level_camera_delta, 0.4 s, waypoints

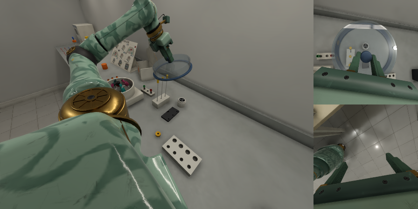R 389 331 -649, 0 100 0, 42 0 -91, 110. L 62 191 547, 51 84 19, 52 -13 -84, 29. Base. Head 65 43. Camera 527, 0 68 73, 100 0 0

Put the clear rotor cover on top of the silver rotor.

R500500500 L396522535478457503490 B500500500
